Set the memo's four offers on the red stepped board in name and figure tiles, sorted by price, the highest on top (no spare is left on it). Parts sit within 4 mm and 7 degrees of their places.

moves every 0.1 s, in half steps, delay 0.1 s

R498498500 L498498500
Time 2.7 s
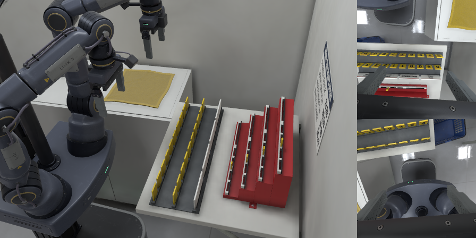C541 R441651448500600500470500405110e385617400 L470646513500600500530500595110e396613516

R498494500 L498494500
R496484500e500484500 L496484500e500484500
R496468500e498466500 L496468500e498466500
R496456500e500456500 L496454500e500456500
R498446500e502456502 L498446500e504456500
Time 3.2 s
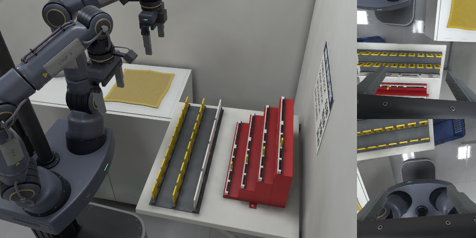C541 R441646448500600500470500405110e385614400 L469641513500600500530500595110e396610516

R498448500e504458502 L498448500e504458500
R498456502e502460500 L498456500e500460500
R498456500e500458500 L496456500e500458500
R496456500e500458500 L496456500e500458500
R496460500e498458500 L498458500e500458500
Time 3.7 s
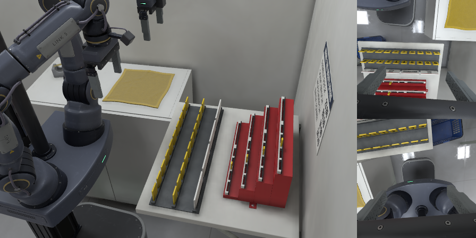C541 R441633448500600500470500405110e385602400 L470628513500600500530500595110e397599516

R498460500e500458500 L498458500e500458500
R498460500e500458500 L498460502e498458500
R496466500e496458498 L496468501e494458499
R496482500e497470496 L496482500e494470499
hold
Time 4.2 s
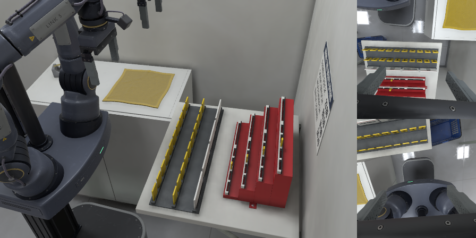C541 R441623448500600500470500405110e385591400 L470618513500600500530500595110e396587516

hold
hold
hold
hold
B502500495
B506501483
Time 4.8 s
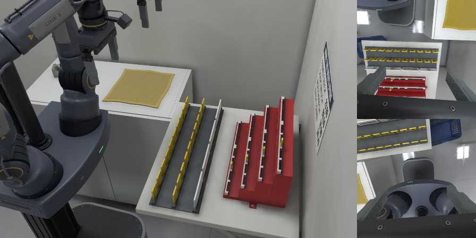C541 R441623448500600500470500405110e385590400 L470618513500600500530500595110e396586516

B512501466
B518501450
B522501440
B524501433
B524501432
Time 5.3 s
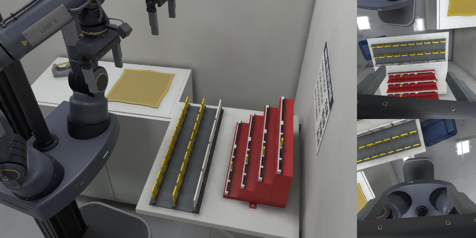C541 R444623436500600500457500410110e382590396 L481618496500600500543500590110e409586509

B524501434
B521501443
B516501456
B510501470
B504501486
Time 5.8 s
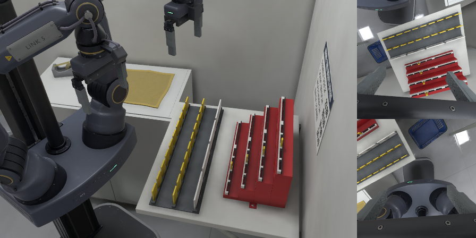C541 R446623416500600500438500421110e376590391 L496618467500600500562500579110e428586496

hold
hold
hold
hold
hold
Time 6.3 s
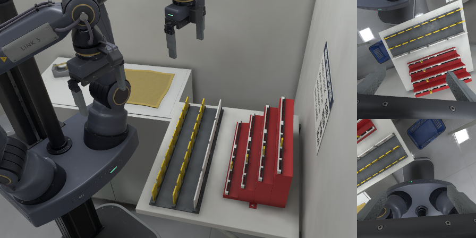C541 R446623414500600500436500423110e375590391 L496618464500600500564500577110e429586494

hold
hold
R495498491 L497518508500516500460
R492500483 L498540518500532500460
R491500477 L501562526500538500460
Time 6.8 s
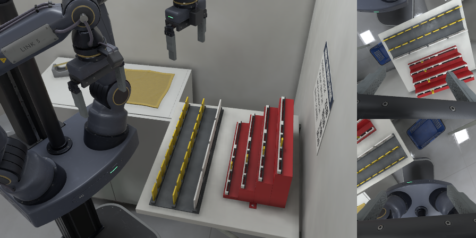C541 R446623413500600500436500423110e375590391 L497621465500600500569500572110e429586495

R489498472 L502578532500538500500e477502519
R488498468 L502592536500538498500e475502509
R488500466 L501596538500536498460e479502509
R486500464 L501600538500538500460e489502511
R488498462 L501600538500538500464
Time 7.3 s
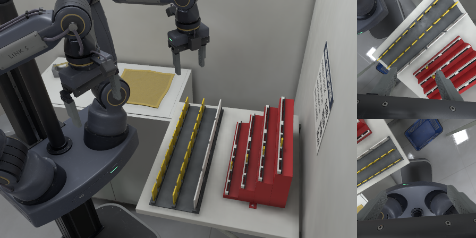C541 R443623405500600500436500423110e371590389 L498644474500600500590500544070e425586501

R487498460 L501600538500538498500
R487498460 L503598539500538498500
R485500458 L503602539500538500500
R487500458 L504600537500536500500
R487498458 L501600538500538498500
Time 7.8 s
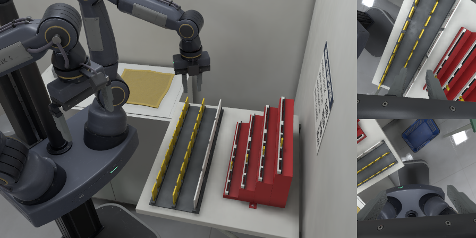C541 R440623394500600500436500423110e367590388 L499672484499600500600501510034e428587505

R487498458 L501600538500538498500
R487498460 L503600539500538500500
R487500462 L503600539500534500500
R488500464 L502598536500522498500
R488498464 L500598532
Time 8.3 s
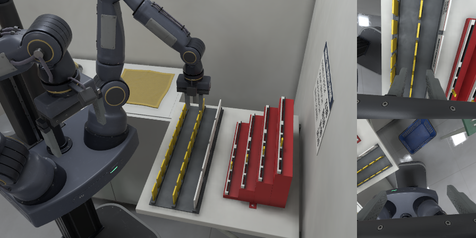C541 R438623384500600500436500423110e364590387 L500697493499600500598501479034e442589512

R488498468 L501586524
R489498472 L500568514e558530533
R491500475 L499546506
R491500479 L498532502
R493498489 L498514500
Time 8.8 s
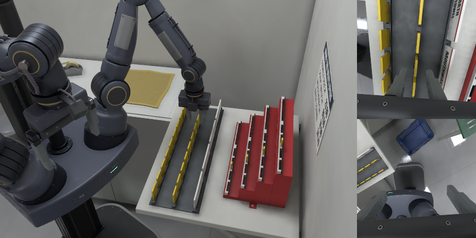C541 R436623375500600500436500423110e362590386 L501718498500600500597500475034e459597520

R495498495
hold
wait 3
R496498501
L496496501
R496498501
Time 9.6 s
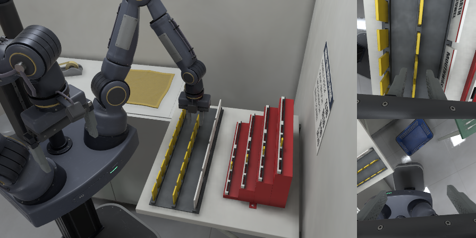C541 R435623374500600500436500423110e362591386 L501720498500600500597500475034e461598521

hold
hold
L496518500
L496536500
L496542501
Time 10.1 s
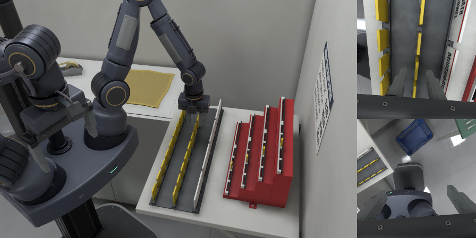C541 R435623374500600500436500423110e362591386 L500723498500600500597500475034e462598521

L498534502
L496522501
hold
L498498500
hold
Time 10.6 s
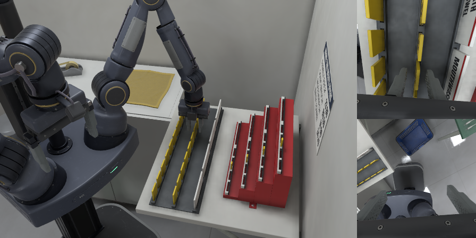C541 R435623374500600500436500423110e362591386 L500729499500600500597500475034e469603523

hold
hold
L498498502500500500466
hold
hold
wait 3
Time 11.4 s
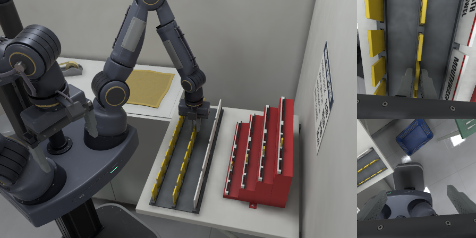C541 R435623374500600500436500423110e362591386 L500729499500600500597500475007e469603523

hold
hold
L496488500
L496468500
L509450495
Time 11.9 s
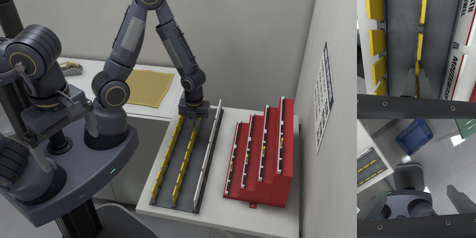C541 R435623374500600500436500423110e362591386 L500727498500600500597500475004e468602523

L530440484
L552438468
L564438451
L566438440
L567436434
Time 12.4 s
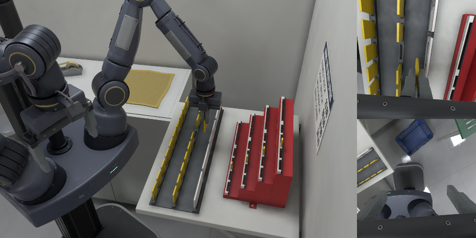C541 R435623374500600500436500423110e362591386 L512712490500600500597500475004e463598520

L561438433
L559440427e543522493
L558442424
L556444422
L554444420
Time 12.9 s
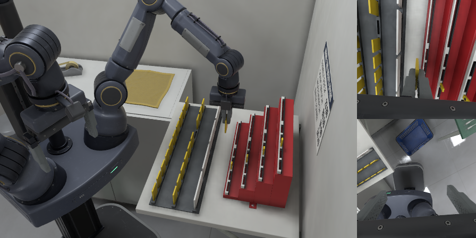C541 R435623374500600500436500423110e362591386 L529696471500600500597500475004e473603517

L554448418
L552452418
L555454412
L555458410
L557464410
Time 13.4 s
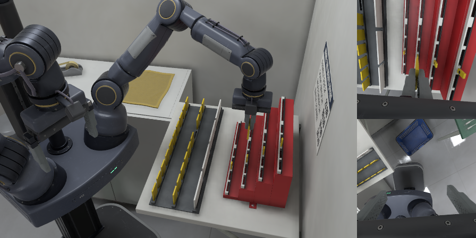C541 R435623374500600500436500423110e362591386 L544682448500600500597500475004e488611505

L559474413
L562486409
L556502420
L541522443
L526530467
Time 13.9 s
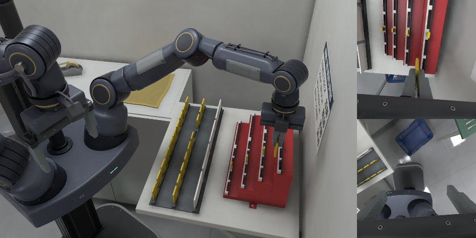C541 R435623373500600500436500423110e362590386 L559679425499600500597501475004e500626479

R496498503 L512530487
L502520498
hold
L498500502
hold
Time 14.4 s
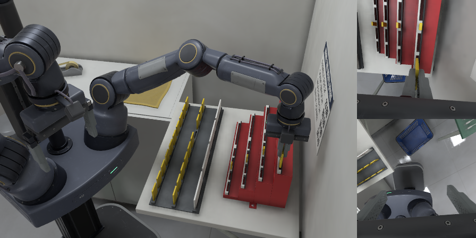C541 R435623374500600500436500423110e361590386 L562685422500600500597500475004e502632473

hold
L498502502
L500508504500498500500
L500514504
L498518502
L496518500
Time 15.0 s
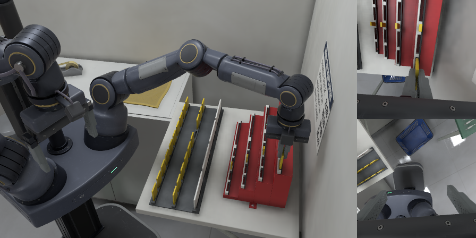C541 R435623374500600500436500423110e362590386 L562688423500600500597500476004e502633474

L498518500
L498512502
hold
hold
L498502502500500500530
hold
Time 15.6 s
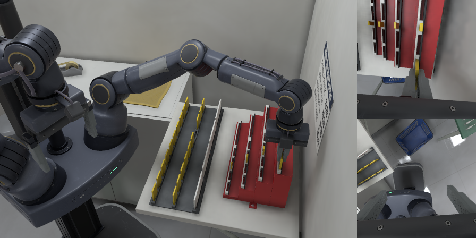C541 R435623374500600500436500423110e362590386 L562690423500600500597500476004e503633475

hold
hold
hold
hold
L498492500
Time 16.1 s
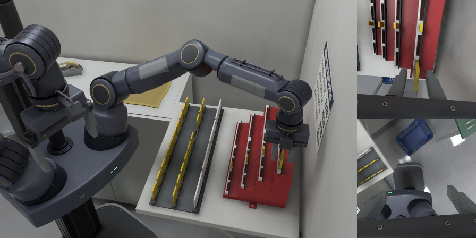C541 R435623374500600500436500423110e362591386 L562691423500600500597500476034e503633475

L498470500
L493446505
L479434526e489470525
L462436548e482450562
L447454572
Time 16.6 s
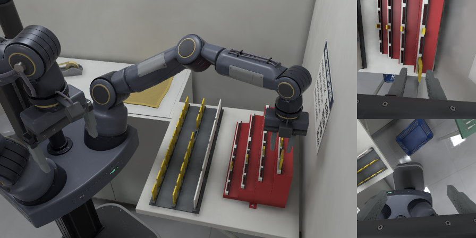C541 R435623374500600500436500423110e362591386 L559680426500600500597500476034e501630476

L435476587
L432496592
L433506590
L432514592
L434520595
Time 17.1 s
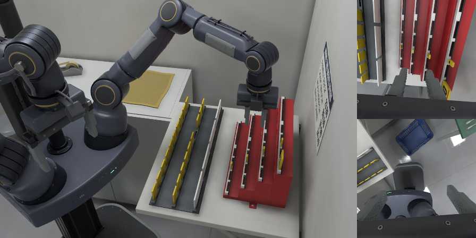C541 R435623374500600500436500423110e362590386 L543677449501600500597499476034e489612502

L436526591
L439530589
L438534591
L439536589
L439540589
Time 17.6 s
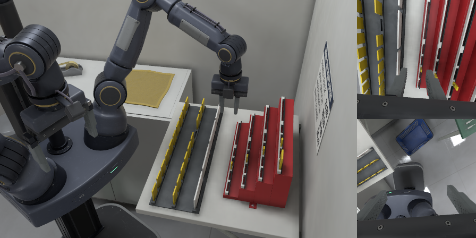C541 R435623374500600500436500423110e362590386 L527685474500600500597500476034e469600516

L439540587
L439542587
L441542585
L441544587
L439544587
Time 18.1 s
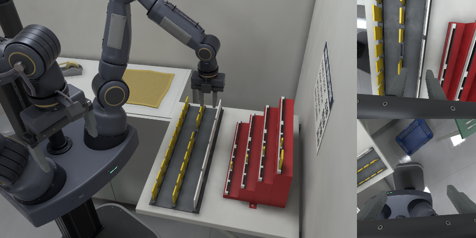C541 R435623374500600500436500423110e362590386 L511697497500600500597500476034e452593516

L439544583
L439546585
L439548585
L440548579
L450548564
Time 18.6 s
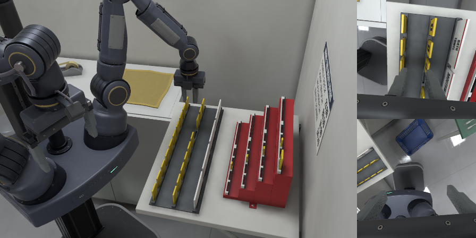C541 R435623374500600500436500423110e362590386 L495710520500600499597500476034e446590513

L464544544
L481536524
L493528507
hold
L498504500
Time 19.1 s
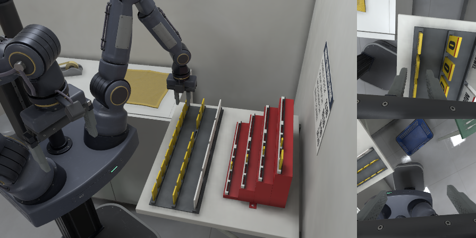C541 R435623374500600500436500423110e362590386 L489720528500600500597500476034e452593518

hold
hold
L500516500500502500500
L502534498e527520529
L502540500
L500536500
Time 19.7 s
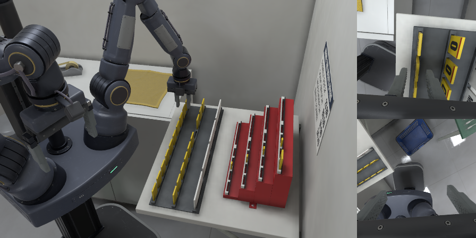C541 R435623374500600500436500423110e362590386 L490724528500600500597500475034e455596521

L498520500
hold
hold
L498498500500500500466
hold
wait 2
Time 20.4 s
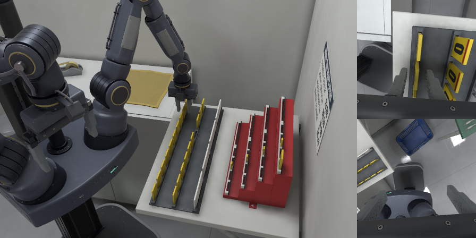C541 R435623374500600500436500423110e362590386 L490729528500600500597500475034e459599524

hold
hold
hold
hold
L498496500
L498478500
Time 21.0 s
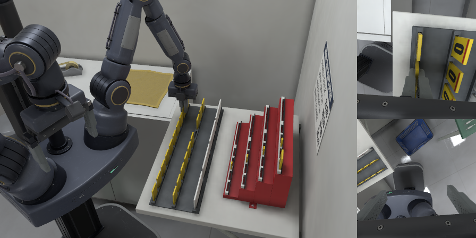C541 R435623374500600500436500423110e362590386 L490729528500600500597500475004e459599524

L500456498
L513442492
L530434482
L549436464
L559440447
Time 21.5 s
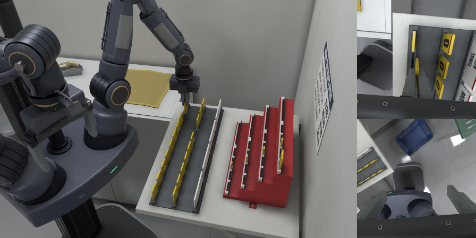C541 R435623374500600500436500423110e362590386 L493718526500600500597500475004e452593518

L562448435
L561454427
L560456421
L556458418
L555460416
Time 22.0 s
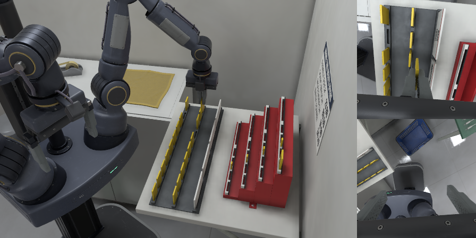C541 R435623374500600500436500423110e362590386 L510704508500600500597500475004e452593517

L553464416
L553464414
L553466412e558528505
L551468412
L551470414
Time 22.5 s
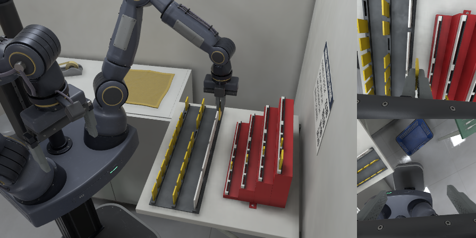C541 R435623374500600500436500423110e362590386 L525694485500600500597500475004e464598518

L551470412
L553472412
L555472412
L555474412
L557478416
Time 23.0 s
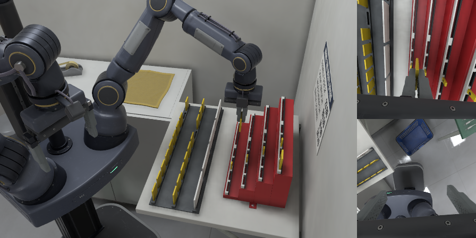C541 R435623374500600500436500423110e362590386 L539687461499600500597501475004e482607511

L563480415
L569484418
L570486426
L565494444
L553502462
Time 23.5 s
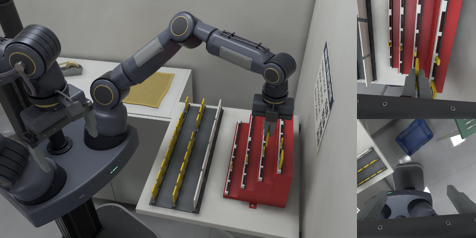C541 R435623374500600500436500423110e362590386 L557682439499600500597501475004e498621490

L530512482
L509518495
L498514502
hold
hold
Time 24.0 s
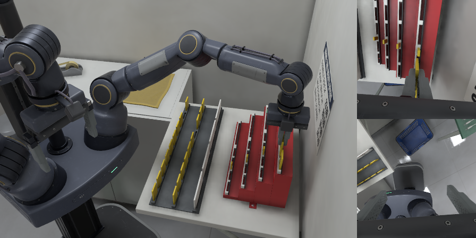C541 R435623374500600500436500423110e361590386 L564686434500600500597500475004e502629482

hold
L500502502500498500500
L501508504
L500512504
L498514502
L498516500
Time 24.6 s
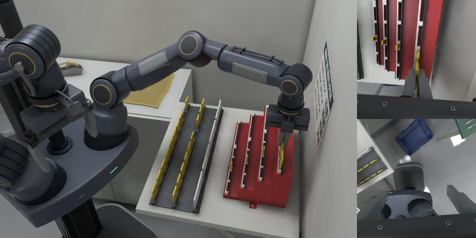C541 R435623374500600500436500423110e362590386 L565687434500600500597500476004e502630482

L498516500e508512503
L498510500
hold
hold
L498500502500500500530
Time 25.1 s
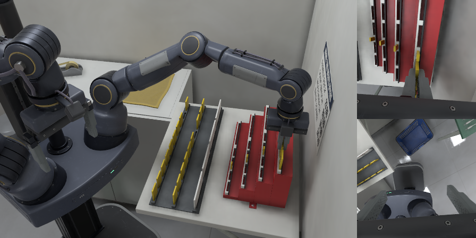C541 R435623374500600500436500423110e362590386 L565691434500600500597500476004e503631483

hold
hold
hold
hold
hold
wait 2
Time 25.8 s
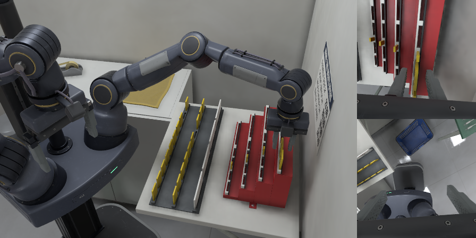C541 R435623374500600500436500423110e362590386 L565691434500600500597500476034e503631483

L496482500
L496458500
L484438500
L460432499
L434440496
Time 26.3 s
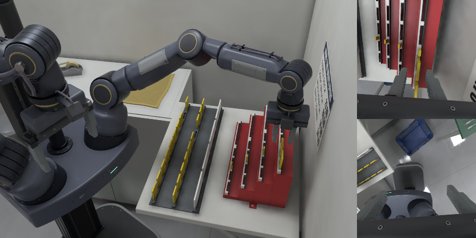C541 R435623374500600500436500423110e362590386 L563682434500600500597500476034e502629482

L412464495
L398484496
L394500495
L394512493
L396520491e466468530
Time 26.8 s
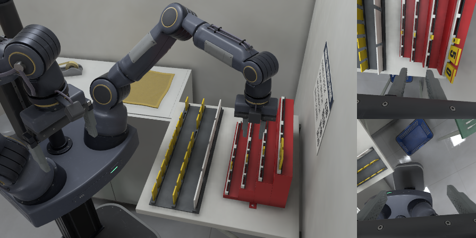C541 R435623374500600500436500423110e362590386 L538676433500600500597500476034e490613493

L400528492
L400534492
L400538492
L402538492
L404542492
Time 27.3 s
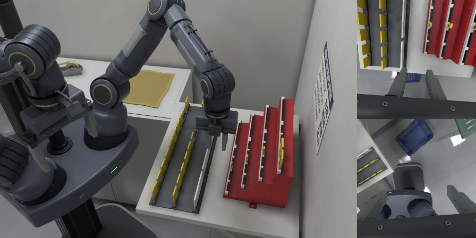C541 R435623374500600500436500423110e362590386 L512685431500600500597500476034e481605499

L404546492
L406548493
L408548493
L412550493
L410554495
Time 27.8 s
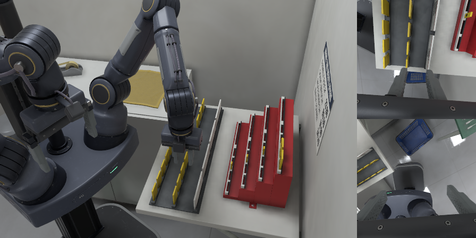C541 R435623374500600500436500423110e362590386 L487698428500600500597500476034e478602497

L412554495
L412556495e517514456
L426556497
L446554497
L468546500
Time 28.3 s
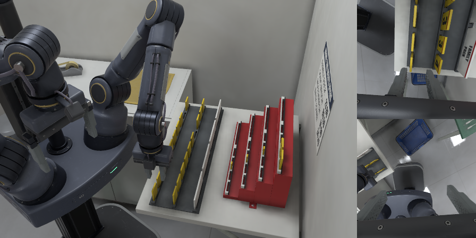C541 R435623374500600500436500423110e362590386 L466713427500600500597500476034e481604487

L486534500
L496522501
L500510502
hold
hold
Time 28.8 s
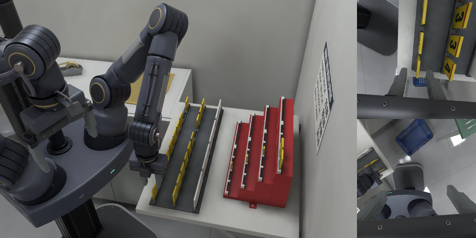C541 R435623374500600500436500423110e362590386 L464720427500600500597500476034e483607480

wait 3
L500500502
hold
hold
L500498500
hold
L500502502
L500518502
L502536500500502500500
